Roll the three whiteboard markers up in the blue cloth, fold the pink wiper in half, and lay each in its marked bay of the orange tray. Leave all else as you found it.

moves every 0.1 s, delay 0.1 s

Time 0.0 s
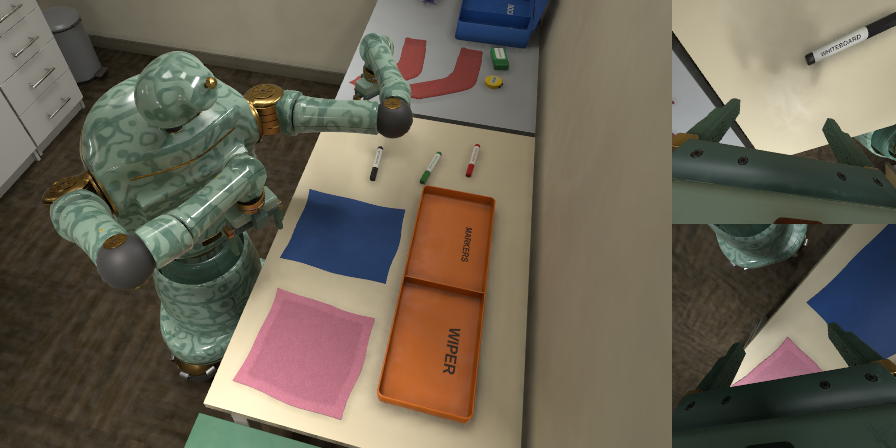C551 R449736431501600500577499564110e409673372 L521748559499600500423500436110e529692487

hold
R499497500 L500497500
R499489501e496484505 L499490501e497492501
R499481501499500499500e492472509 L499482501499500499500e494485502
R498475502e490467510 L498476502e492479501
R499473501e490469509 L498473501e492477500
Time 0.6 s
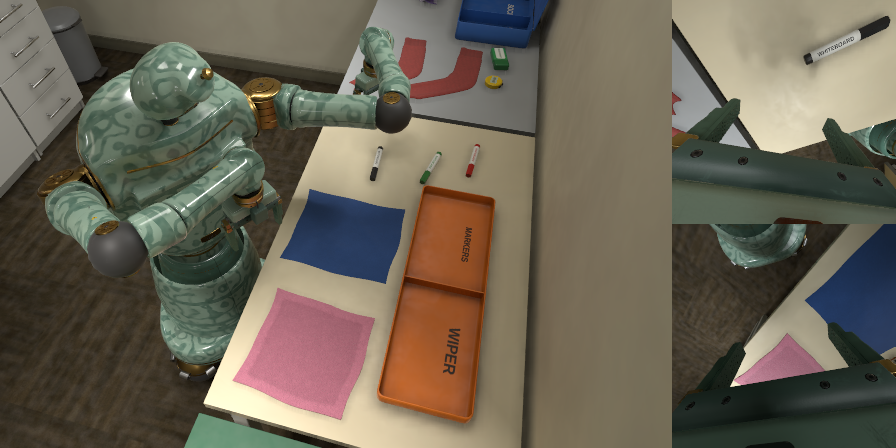C551 R449730431502600499577499564110e407666374 L521743559500600500423500436110e527689487

R501475499e491472508 L500475499e492479499
R500478499e492475507 L501478499e492481499
R499480500e493476507 L500480500e492483499
R500486500e495480506 L499485500500500501500e493487499
R501495499501500501500e497490502 L500493499
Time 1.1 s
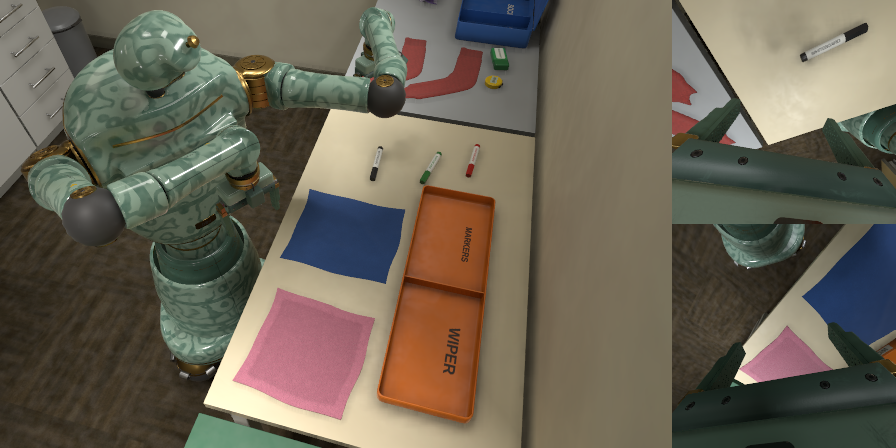C551 R449717431502600499577499564110e402651379 L521730559500600500423500436110e523677487

L501498499501500500500
hold
hold
L499499501
hold
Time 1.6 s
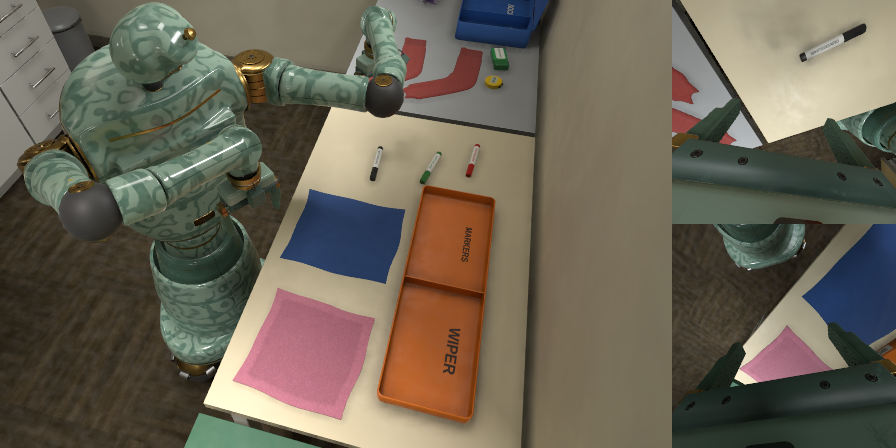C551 R449717431500600500577499564110e402648379 L521729559499600501423500436110e522676486

B499505507
B498513521
B497523536
B496532549
B494539558
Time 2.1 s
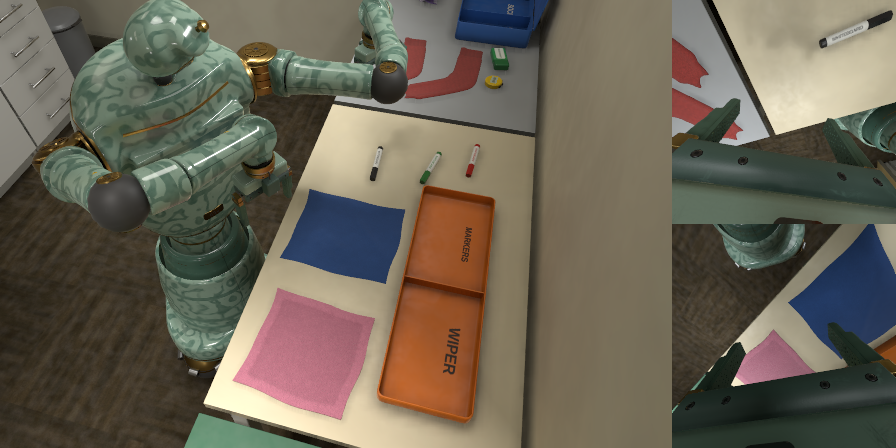C551 R458717441501600501572499569110e412648384 L520729574499600501428500430110e525676498

B493542565
B493543567
B493542565
B494538558
B495532549
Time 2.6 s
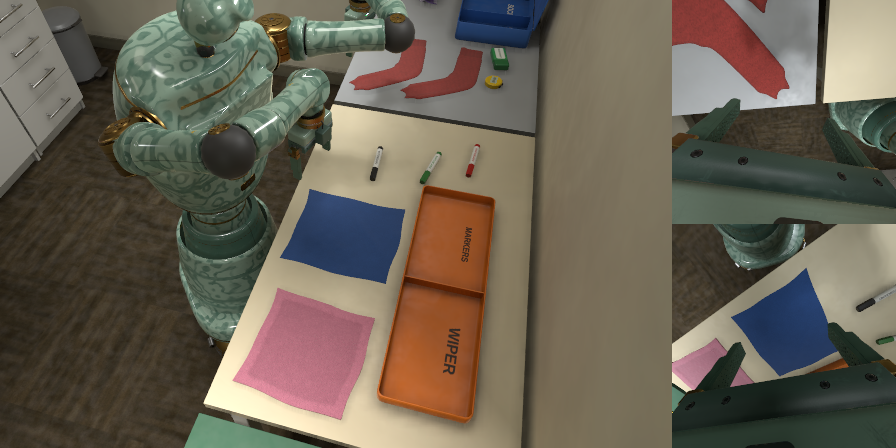C551 R483717479500600500553500585110e450648412 L511730623499600500447500415110e533676549

B497524536
B498514521
hold
hold
hold
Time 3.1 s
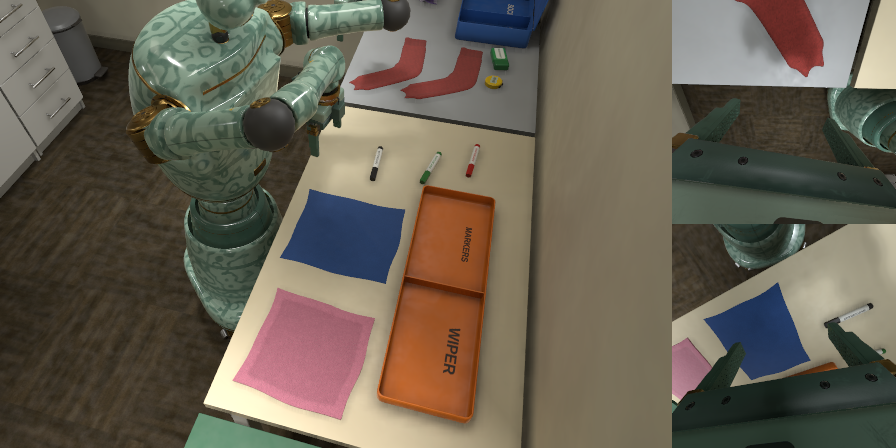C551 R489717495500600500545500589110e466648428 L503729641499600500455500410110e533676575

hold
hold
R499499500
hold
hold
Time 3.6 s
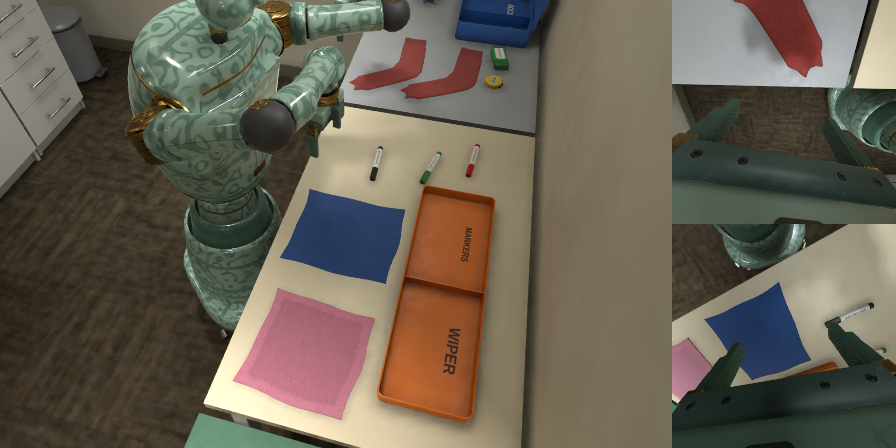C551 R489717494500600501545499589110e466648428 L503729640499600500455500411110e533676574

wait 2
R499500501501501500500
R497500504503502502500
R495500508505503503500e500502498
R494500512508505504500e499501497
R492499515511507506500e498501495
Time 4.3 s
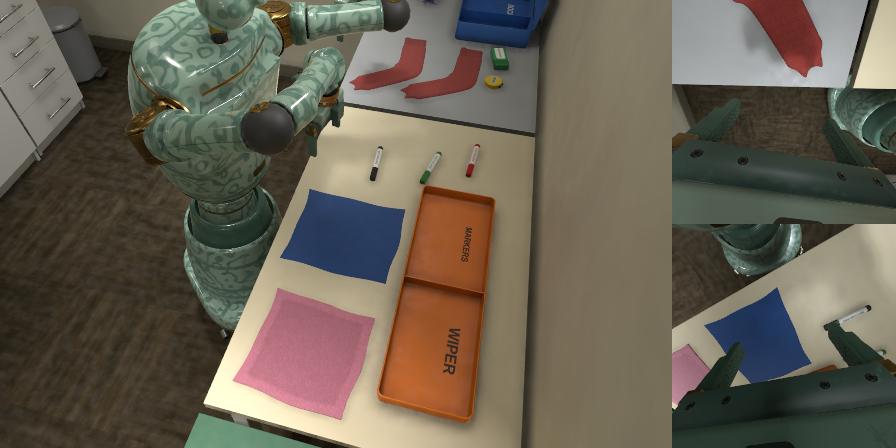C551 R488717496498600505548497588110e466649427 L503729640499600500455500411110e533676574

R491497518513509508500e498503493
R490494522515511509500e498505493
R491492526518513510500e498506492
R493488528520516512500e499506491
R495482530521519514500e497506489
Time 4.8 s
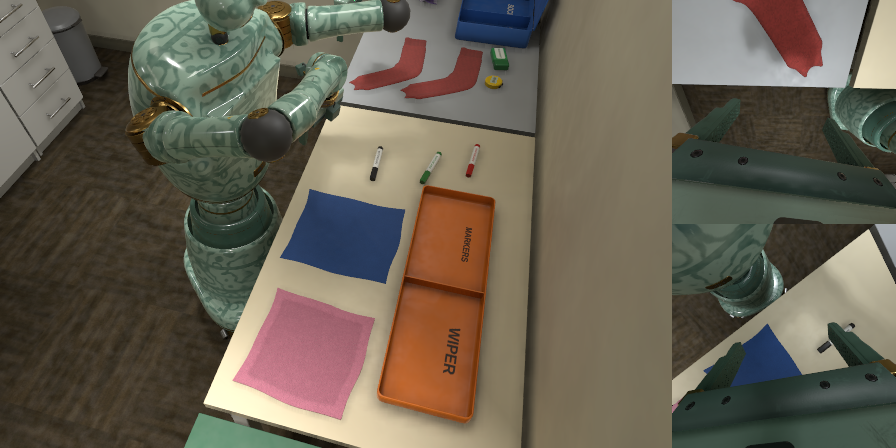C551 R483715507486594531564484575110e465651424 L503729640499600500455500411110e533676574

R499477531523522516500e498509490
R505472531525525519500e497510488
R513467528525529521500e496510487
R522463524526532523500e496510488
R531462517526534525500e495513485
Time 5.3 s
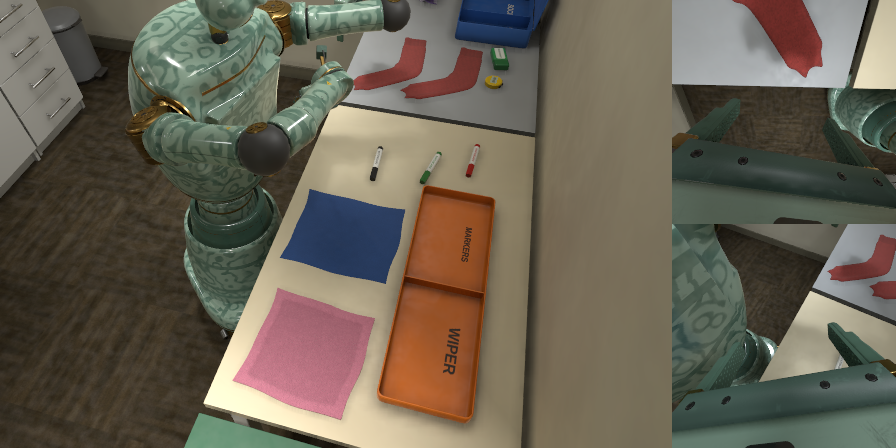C551 R484702523483566574594488532110e464654419 L503729640499600500455500411110e533676574

R541463507526536527500e495513486
R550466497526538530500e494512486
R557473485526540532500e493513485
R561483473525542533500
R563496460523542535500
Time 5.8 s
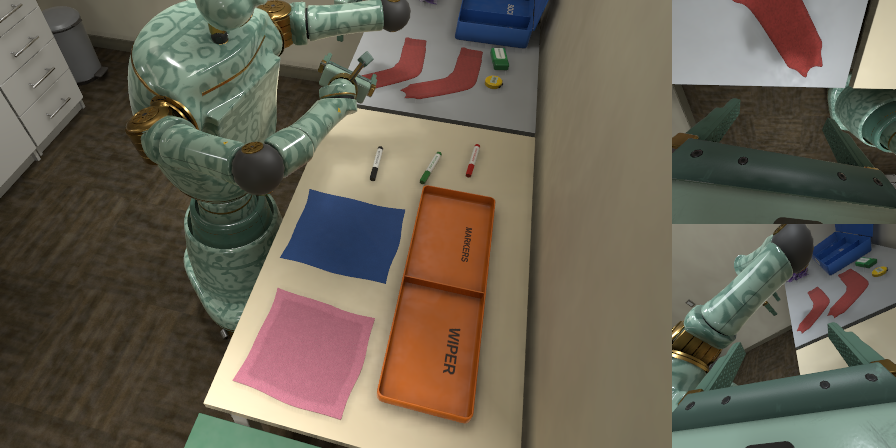C551 R508684525520523595587540472110e461660412 L503729640499600500455500411110e533676574

R560508449522543536500
R553521440521544536500e492514487
R542534434519543536500e492516487
R529547431516542537500e491514487
R515553429514541537500e491513489
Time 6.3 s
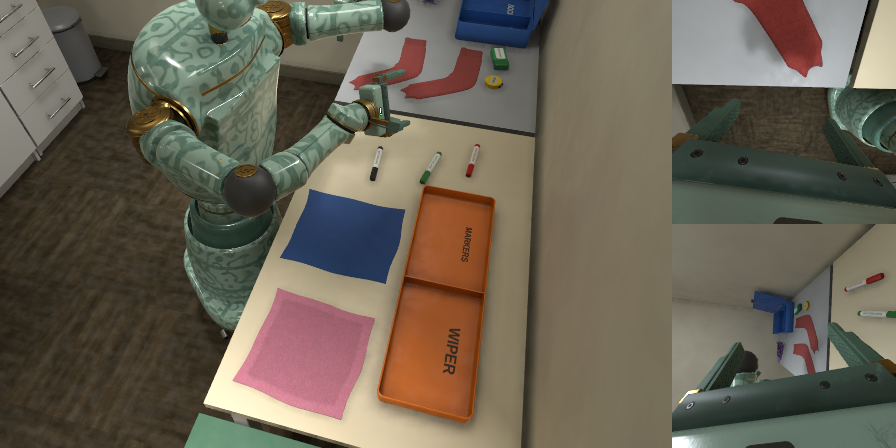C551 R538691498573524564506591459110e457667405 L503729640499600500455500411110e533676574

R501554429511539534500e489516487
R488551431507536531500e487521486
R478547436504531529500e485524486
R468543443502525528500e483523486
R460541450501521528500e483522487
